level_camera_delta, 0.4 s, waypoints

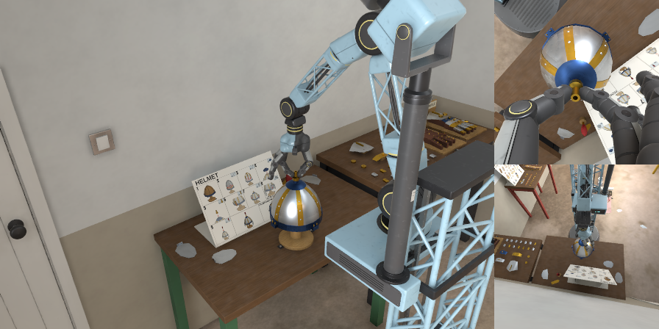R 139 866 1470, 0 100 -1, -99 0 16, 7, tips 0 -18 176, 30 94 176, 0 13 178, -30 94 176. Base. Camera 1200, -3 49 87, 100 6 0

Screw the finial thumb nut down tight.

R499500500501581500493t500510496i500500500m500487494r500500500 B500500500
